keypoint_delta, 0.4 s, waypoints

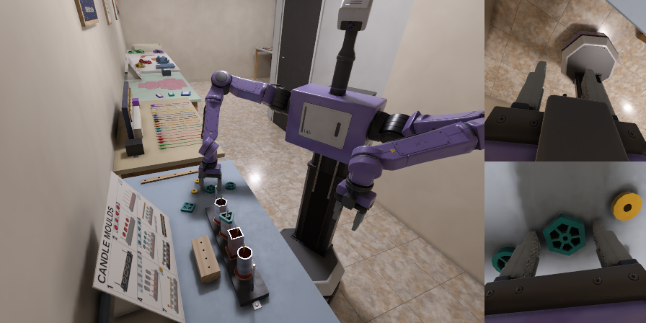R -129 702 903, 0 100 0, -100 0 3, 73. L 336 531 536, 0 100 0, -68 0 73, 51. Base. Camera 718, 1 52 85, 100 -3 0

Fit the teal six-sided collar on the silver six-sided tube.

R500500499474500503526501501 L500500500 B500500500
